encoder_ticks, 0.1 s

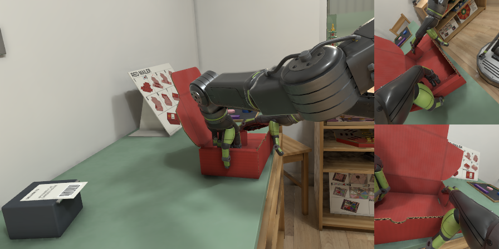R joints -4 12 -23 111 -23 -55 69, 470 -139 801, 41 26 -88, 84 -48 25, 96, tips 15 -37 105, 21 129 107, 4 131 108, -13 131 105, -31 124 85. L joints 59 18 -69 65 -96 70 123, 512 40 822, 0 12 -99, 8 99 12, 32, tips 15 -24 124, 24 -71 125, 6 -70 125, -10 -40 65, -21 -39 58. Torso joints 451. Base. Camera 328 802 1132, 35 -90 -25, -94 -34 -10
1999,2187,1788,3315,1792,1426,2829,96,15,-37,105,21,129,107,4,131,108,-13,131,105,-31,124,85,2717,2257,1268,2793,957,2839,3446,32,15,-24,124,24,-71,125,6,-70,125,-10,-40,65,-21,-39,58,451,0,0,2048

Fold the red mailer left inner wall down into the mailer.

1998,2187,1793,3309,1806,1427,2835,96,15,-37,104,9,137,99,10,114,115,-13,131,105,-31,125,84,2709,2261,1274,2787,966,2833,3429,13,16,-34,123,24,-67,125,6,-68,125,-10,-40,63,-21,-39,56,451,0,0,2048
